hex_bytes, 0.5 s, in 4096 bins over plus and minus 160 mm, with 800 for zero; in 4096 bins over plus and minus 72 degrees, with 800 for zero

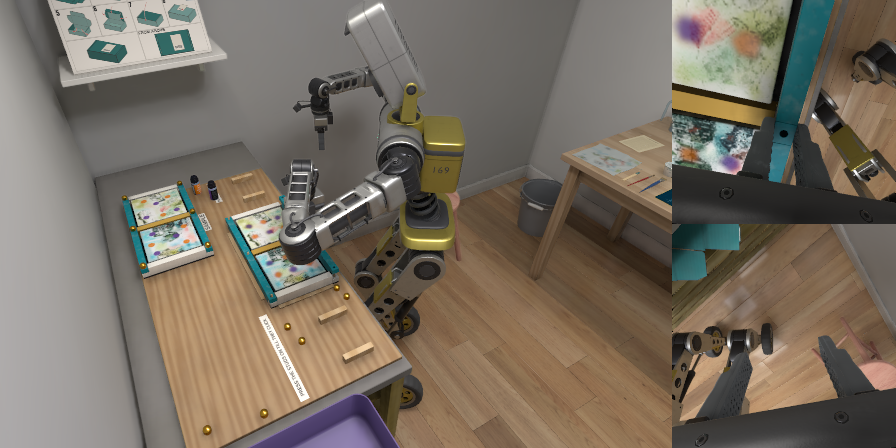R -62 811 1476, 0 100 0, -6 0 100, 66. L -101 869 1042, -1 100 0, 89 1 46, 20. Base. Camera 944, -1 63 77, 100 1 0

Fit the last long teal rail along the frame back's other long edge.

80080080080080080066B7FC80586F8017FE7FCFFF800800800
